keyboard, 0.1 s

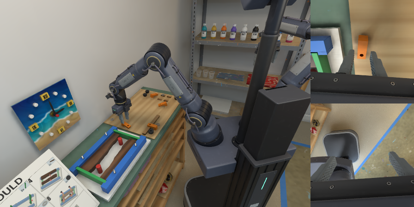R 629 455 1048, 0 100 0, 98 0 20, 110. L -231 668 837, 0 100 0, 56 0 83, 32. Base. Camera 1591, -4 56 83, 100 7 0

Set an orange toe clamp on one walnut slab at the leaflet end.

L> f7 s1
